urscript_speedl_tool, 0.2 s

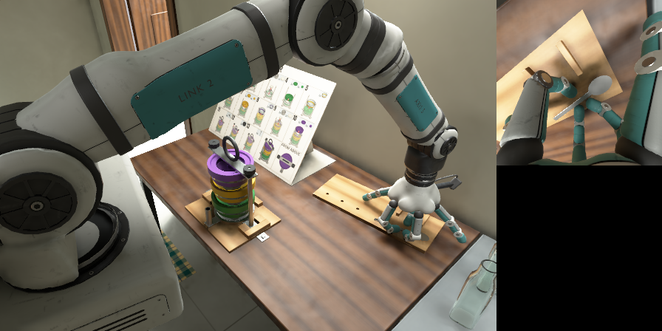R 348 613 597, 0 100 0, -66 0 -75, 23, tips 0 -19 133, 112 -36 129, 11 16 133, -12 16 133, -113 -36 129. Base. Camera 1384, -2 57 82, 100 3 0

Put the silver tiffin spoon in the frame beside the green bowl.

speedl(in_tool([0.025, 0.009, 0.005, -0.02, 0.00, -0.09]), a=5)
rq_move(219)
set_thumb([0.000, 0.000, 0.000])
set_index([0.000, 0.000, 0.000])
set_middle([0.000, 0.000, 0.000])
set_ring([0.002, -0.007, 0.001])
set_little([0.000, 0.000, 0.000])
set_base([0.000, 0.000, 0.00])
